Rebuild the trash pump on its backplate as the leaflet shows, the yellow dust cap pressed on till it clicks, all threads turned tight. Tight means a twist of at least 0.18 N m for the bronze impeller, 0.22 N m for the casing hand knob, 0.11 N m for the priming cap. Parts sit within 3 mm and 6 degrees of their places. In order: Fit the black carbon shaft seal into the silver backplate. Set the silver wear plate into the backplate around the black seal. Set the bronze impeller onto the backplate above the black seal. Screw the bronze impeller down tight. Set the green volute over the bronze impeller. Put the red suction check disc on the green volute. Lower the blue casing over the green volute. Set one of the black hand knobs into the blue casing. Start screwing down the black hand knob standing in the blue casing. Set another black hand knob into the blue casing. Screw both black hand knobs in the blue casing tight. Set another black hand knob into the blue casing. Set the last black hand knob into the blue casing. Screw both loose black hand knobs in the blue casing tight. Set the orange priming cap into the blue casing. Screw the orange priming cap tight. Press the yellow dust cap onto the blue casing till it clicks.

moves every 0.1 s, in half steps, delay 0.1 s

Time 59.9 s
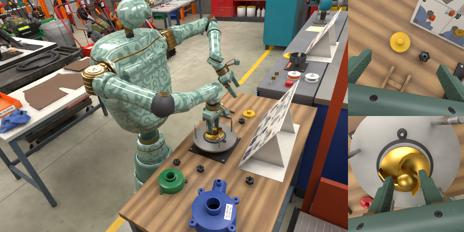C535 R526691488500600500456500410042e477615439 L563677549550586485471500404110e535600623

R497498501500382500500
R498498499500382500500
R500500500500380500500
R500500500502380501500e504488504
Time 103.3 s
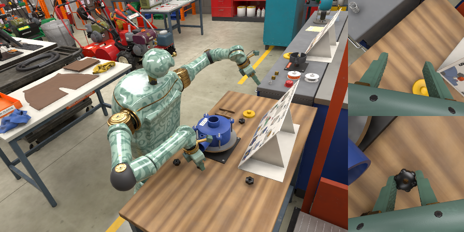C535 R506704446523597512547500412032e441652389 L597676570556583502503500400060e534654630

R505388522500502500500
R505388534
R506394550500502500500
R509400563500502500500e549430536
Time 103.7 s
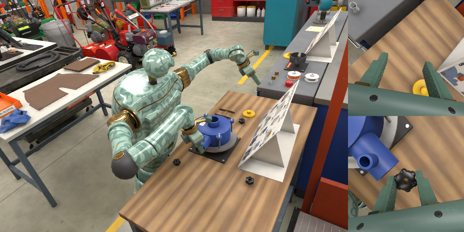C535 R507681453523597512546500411032e447640393 L597676570556583502503500400060e534654630

R513410573500502500500
R513418582500502500500
R513430591500502500500
R515438599500502500500
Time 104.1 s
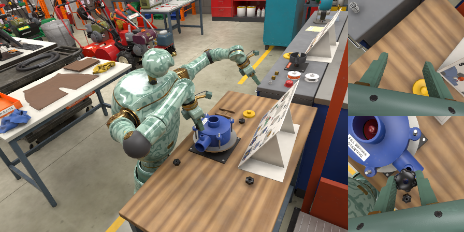C535 R510663469523597511544499410032e459626404 L597676570556583502503501400060e534654630

R516450606
R517462609501502498500
R516478611
R516494611503502499500
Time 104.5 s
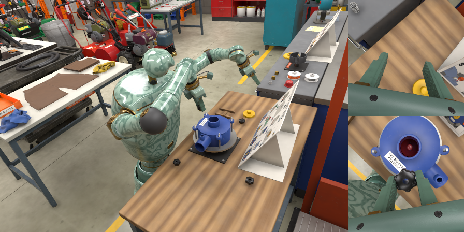C535 R513655492523597510543499410032e473617421 L597676570556583502503501400060e534654630

R514520598503502499500
R513544578
R507554544
R502550514
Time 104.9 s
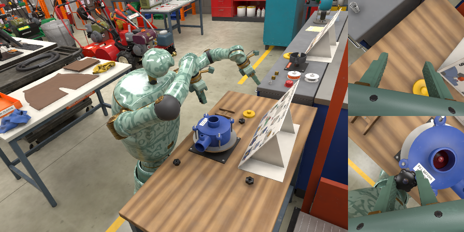C535 R516662509523597511542500409032e483619434 L597676570556583502503500400060e534654630

R500530500
hold
R498500499
R498500499
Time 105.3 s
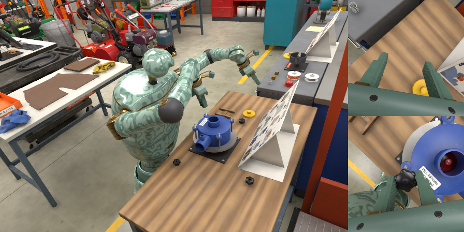C535 R516666509523597511542500409032e484621433 L597676570556583502503500400060e534654630

R500502500
R505512503
R512524508
R513532509
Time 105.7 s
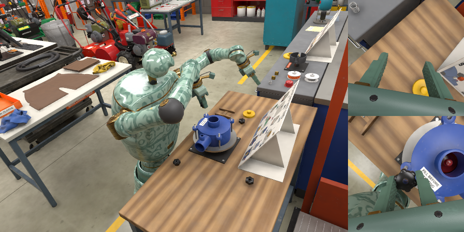C535 R517669509523597511542500409032e485622434 L597676570556583502503500400060e534654630

R510534507
R505532503
R500530500
R497528501
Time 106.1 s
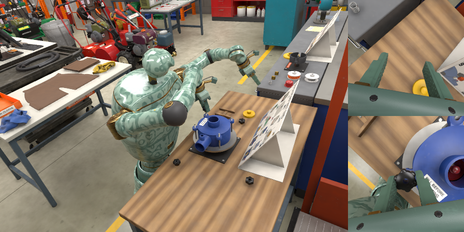C535 R519676510523597511542500409032e487626434 L597676570556583502503500400060e534654630

R497524501
R497514501
hold
hold
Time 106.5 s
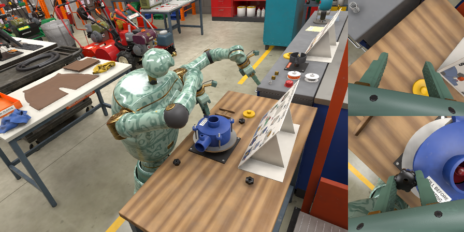C535 R519679510523597511542500409032e488628434 L597676570556583502503500400060e534654630

R500504500
R500506500
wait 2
R500506500498500499516
hold
R500504500500500500500
hold
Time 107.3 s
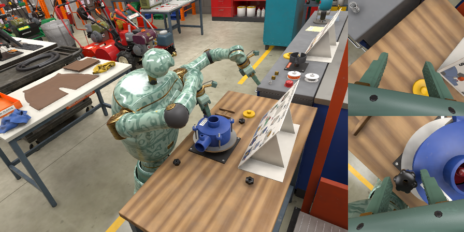C535 R519680510523597510542500409048e488628434 L597676570555583502503500400060e534654630

R498494499 L495498497
R500476500 L473498482498498504500
R501452498 L450494462495494506500
R507438481501502494500 L427490439491492509500
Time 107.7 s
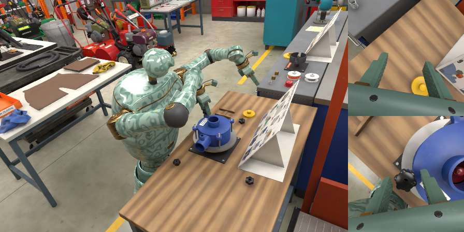C535 R519675510523597511542500409048e487626435 L592675566554584501505499400060e535653629

R518434460504504487500 L418490422486492511496
R534444432505504480500 L425490404477490511500
R544458410504506475500 L434490394471488510493
R548472399499508470500 L442488388470488512500
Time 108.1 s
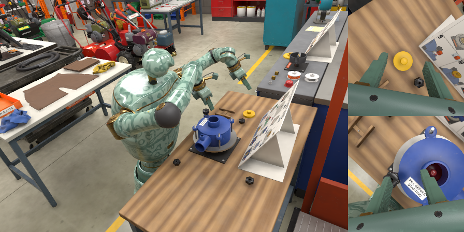C535 R525664497536592512539497408048e479622424 L577673548549587492513484402060e544650620

R550482395497508470500 L443488389470490512500e549466437
R549492393493508474500 L433490397474490512500
R547498392488510479500 L418490408480490517496
R546506393486512484500 L404492423488490523500
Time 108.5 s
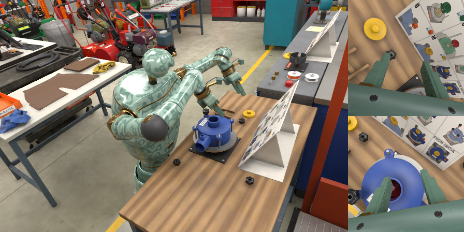C535 R535661475553584506532486406048e468624411 L563671527542589480522469408049e554644606

R546512393487512489500 L393494436497490528500
R544518394491510496500 L384494451505490534500
R541524395495510502500 L377494464513490538500
R539532399498508508500 L377494474519488538500
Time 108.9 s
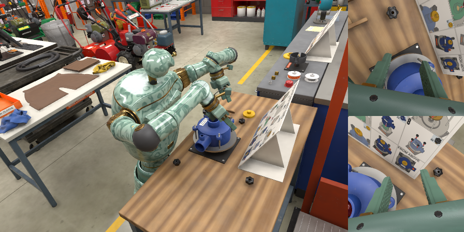C535 R545665453557582496524479405048e462629405 L540670516523596485536477409049e561638585

R538540405504506511500 L380494476522488538500
R536550410510504512500 L402494473520490532500
R533560416514502512500 L426494474515494523500
R529574427520500510500 L457496483
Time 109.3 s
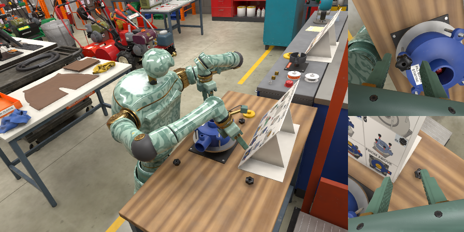C535 R552675433549587500523487404048e462637401 L519669511502600499545498411049e563638563

R524582443521500508500 L483498494502500505500
R515586465516500504500 L497500501501500503500
R507582486509500500500
R500568496504500500500
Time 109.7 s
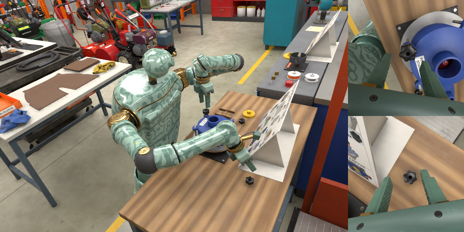C535 R556693425546588510523499403048e462649398 L517669510500600500545500411049e563638561

R498552499 L498498499
R499528502
R499510502
hold
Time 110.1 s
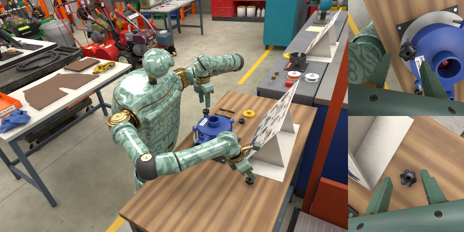C535 R556700424546588511523500403048e462653398 L517669510500600500545500411049e563638560

hold
R499514502500502500500 L501516498
R500530500500504500500 L502532496500502500500
R502542501 L504542497
R500540500500502500500 L503542499500502500500
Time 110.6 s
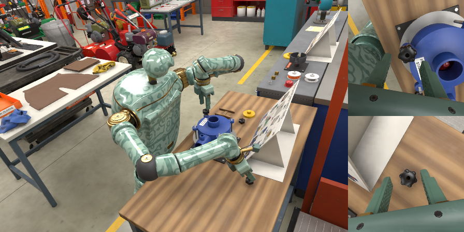C535 R556705424546588510522500402048e462656398 L518673509500600500544500410049e564642560

R499536502 L500540500
R500528500 L498532499
R500518500 L498518499
L499506502
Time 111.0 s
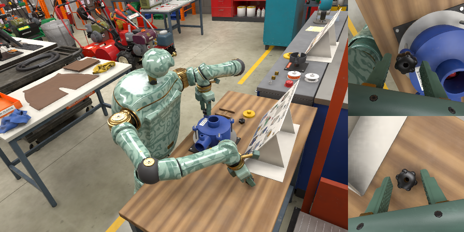C535 R557712424546588510521500402048e462660398 L518681509500600500544501410049e564646561

R497500501 L499500502
hold
hold
R500498500500500500460 L499500502500500500460
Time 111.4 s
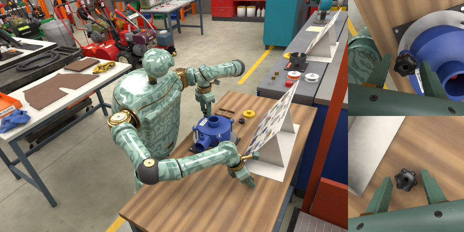C535 R556712424546588510521500402048e462660398 L518681509500600500544500410049e564646561

R500498500500500500460 L499500502498500499460
R499498502500500500460 L497498501498500499460
R499500502500500500490 L498498499500500500490
R498498499500500500490 L498498499500500500490
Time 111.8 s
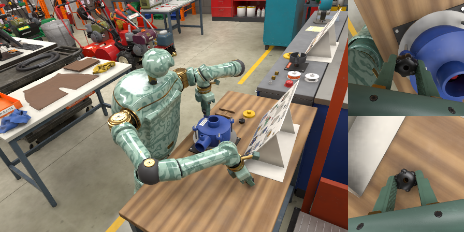C535 R557712424546588510521500402032e462660398 L518681509500600500544500410032e564646561

R498498499500500500490 L498498499498500499490
hold
hold
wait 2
R499476502
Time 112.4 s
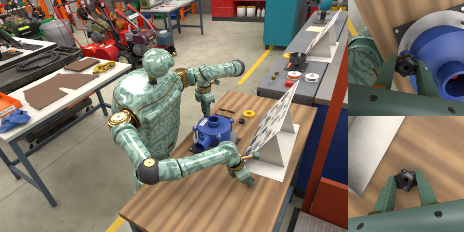C535 R557712424546588510521500402032e462660398 L518681509500600500544500410032e564646561

R499448502
R496418504
R491400509
R481392520
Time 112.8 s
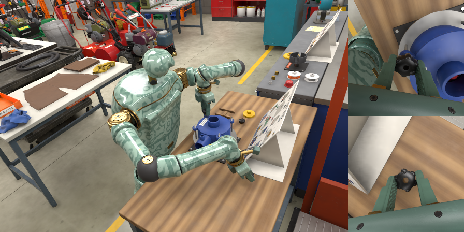C535 R556700425546588510521500402032e462652398 L518681509500600500544500410032e564646561

R473394531
R463402542500498500500
R456410552
R447420561
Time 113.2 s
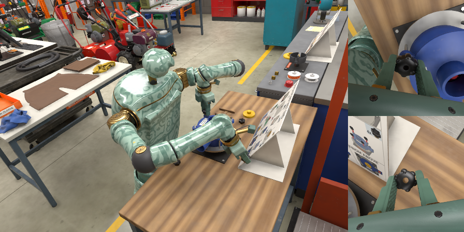C535 R550679432546588510522500402032e459641398 L518681509500600500544500410032e564646561

R442426567
R437438574
R435448577500498500500
R432460582
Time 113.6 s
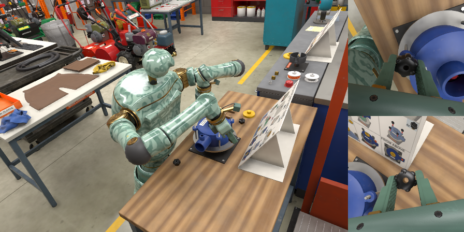C535 R538665446546588510522500402032e456632399 L518681509500600500544500410032e564646561

R432470582
R440490571
R454506553
R473524531
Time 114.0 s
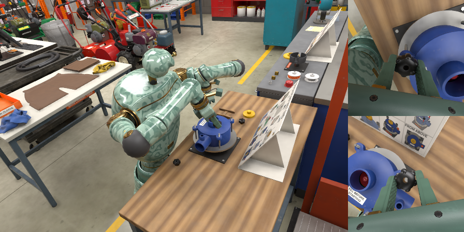C535 R526661461546588510523499403032e456628401 L518681509500600500544500410032e564646561

R489532513
R496524503
hold
hold
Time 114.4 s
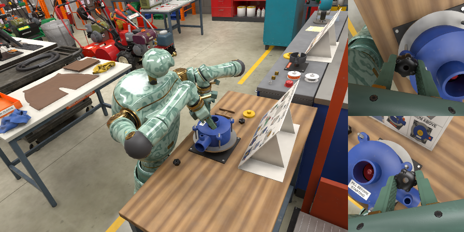C535 R523666464546588510523500403032e457630400 L518681509500600500544500410032e564646561

hold
hold
R512508504
R524516505
R530522506
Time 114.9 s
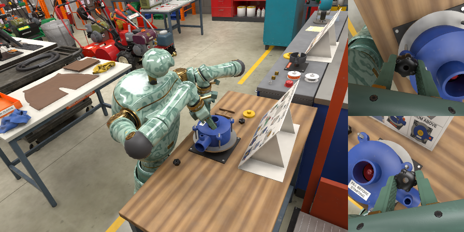C535 R525667465546588511523500403032e459631401 L518681509500600500544500410032e564646561

R528524507502500501500
R519524507
R510524503500500500500
R502526501
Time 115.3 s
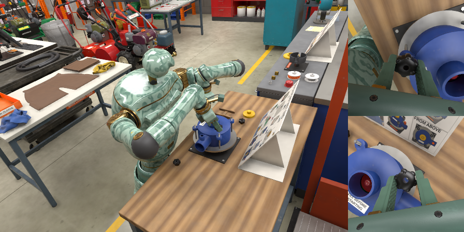C535 R530672466545589511523501403032e463634402 L518681509500600500544500410032e564646561

R497528501
R497526501
R497522501
R500514500
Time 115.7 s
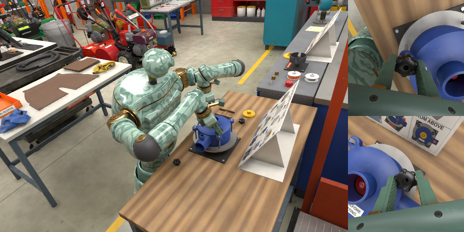C535 R530677466545589511523500403032e463637402 L518681509500600500544500410032e564646561

hold
hold
R500502500500500500516
R500500500499498502500
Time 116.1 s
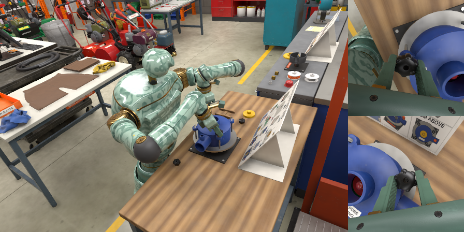C535 R530678466545588511523500403033e463637402 L518681509500600500544500410032e564646561

R498500499490484511500
R497498501480470522500
R497500501475456532500
R496502500474446539500
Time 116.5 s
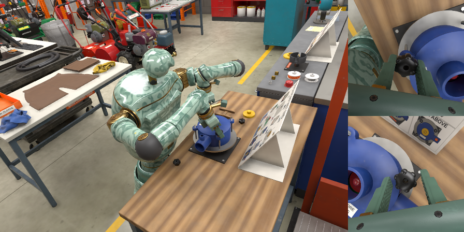C535 R530678466534594508537495407048e467632406 L518681509500600500544500410032e564646561

R496500500477438542500
R496498500480434539500
R496498500487428527500
R496500498493420514500
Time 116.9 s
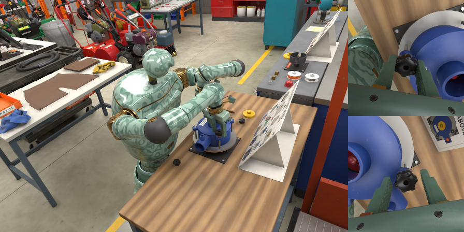C535 R530679466504600501575498434048e474625417 L518681509500600500544500410032e564646561

R498500499497412505500
R498498499500408500500
R498500499501408498500
R498500499500408500500
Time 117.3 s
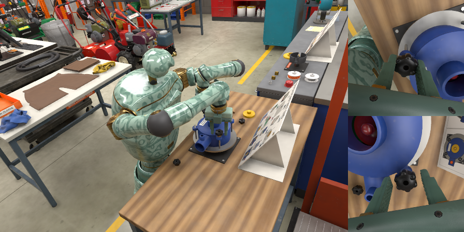C535 R530679466500600500600500491048e475623418 L518681509500600500544500410032e564646561

R500500500500408500500
R499500502502412501500
R497500501502424501500
R498500499500442500500
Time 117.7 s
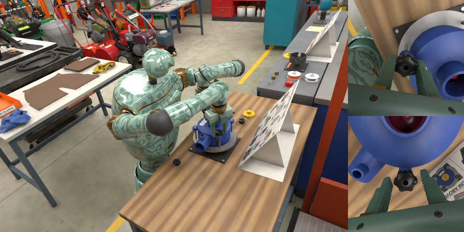C535 R530679466500600500585500552048e475622419 L518681509500600500544500410032e564646561

R498500499500466500500
R500498500500488500460
R500498500500498500460
R497498501500500500463
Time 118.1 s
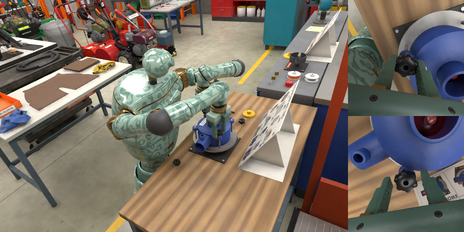C535 R530679466500600500573500569032e475622419 L518681509500600500544500410032e564646561

hold
hold
hold
R498500499500546500500 L500500500500544500500
R498502499498592499500 L500502500500586500500
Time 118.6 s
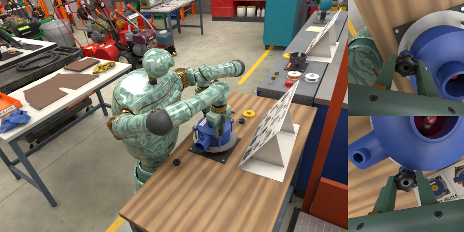C535 R530679466500600500574500567032e475622419 L518681509500600500541500409032e564646561

R498502499498614499500 L500502500500606500500
R498502499498614499500 L500502500500606500500
R498502499498614499500 L500502500500606500500
R498502499497616501500 L498502499500608500500
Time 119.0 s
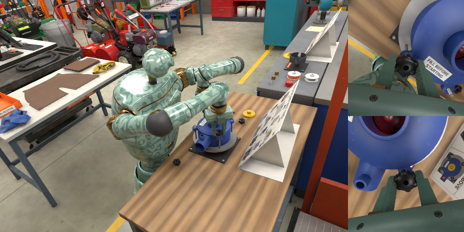C535 R530679465500600501600500494032e475623418 L518681510500600500469500405032e564641563

R498502499497616501500 L498502499500608500500
R498502499497614501500 L498502499502608501500
R498502499497614501500 L498502499502608501500
R498502499497616501500 L498502499502608501500
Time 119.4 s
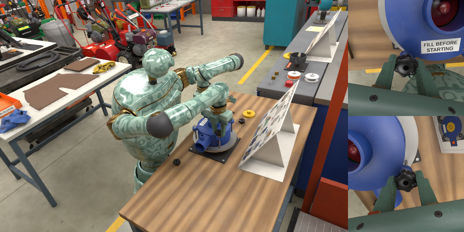C535 R530679466501600501563500422032e475625417 L518681510500600500412500453032e563637565

R498502499497616501500 L498502499502608501500
R498502499498616504500e507514499 L498502499502608501500
R498502499498614504500 L496502500502606501500
R498502499498614504500 L496502500502606501500
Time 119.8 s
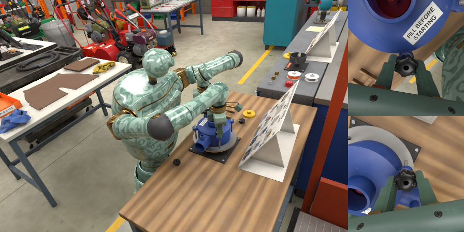C535 R530679466501600501485501401032e476627417 L518681510500600499404500528032e562635567

R498502499499614502500 L496502500502608501500
R498502499499616502500 L496502500502608501500
R498502499499616502500 L496502500502608501500
R498502499499614502500 L496502500503608499500
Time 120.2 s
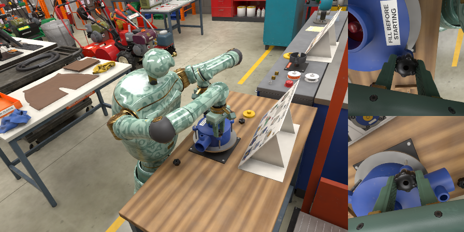C535 R530679466501600500417501444032e476630416 L518681510500600499450501587032e561632568

R498502499499614502500 L496502500503608499500
R498502499499614502500 L496502500502608501500
R498502499499616502500 L496502503502608501500
R498502499499616502500e511524501 L496502503503608499500
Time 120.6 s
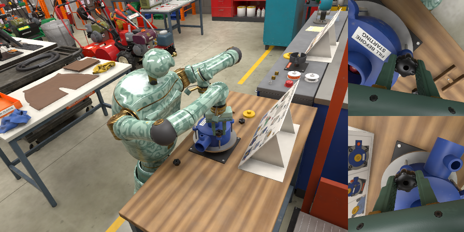C535 R530679466501600500402501522032e477632416 L518681510500600499524501597032e561630568

R498502499499614502500 L496502503503608499500
R498502499501606503500 L496502503503600499500
R498502499501570503500 L496502503503564499500
L496502503501526498500
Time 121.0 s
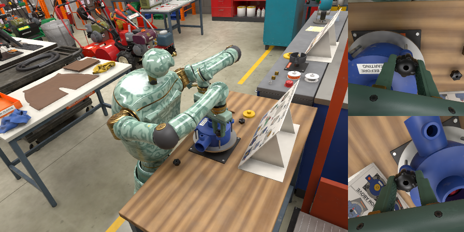C535 R530680466501600500445501584032e479636415 L518681509500600500582500557032e560629569

hold
hold
R498500499501500503515 L496502503503500499515
hold
